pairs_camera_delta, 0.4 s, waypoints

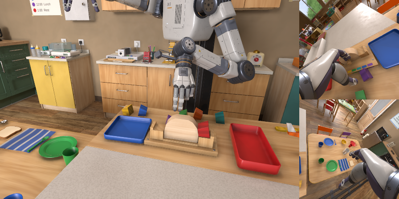R -275 -376 756, 0 92 38, -84 20 -50, 96, tips 15 -12 123, 21 106 124, 4 106 125, -13 107 122, -28 104 102. L 107 14 713, -4 93 38, 9 -37 92, 74, tips 15 -2 125, 24 -91 126, 6 -92 125, -10 -40 66, -22 -40 59. Base. Camera 400, 0 -92 -38

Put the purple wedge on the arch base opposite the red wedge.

R: position x=+0 y=+0 z=+0 rotation rx=+0.0 ry=+0.0 rz=+0.0 | L: position x=-18 y=+23 z=+35 rotation rx=+0.0 ry=-1.3 rz=-2.1 grip=-1 thumb thumb_x=+0 thumb_y=+0 thumb_z=+0 middle middle_x=+0 middle_y=-1 middle_z=+0 ring ring_x=+0 ring_y=+0 ring_z=+0 little little_x=+1 little_y=+0 little_z=+1 | base forward=+0 left=+0 turn_left=+0.0
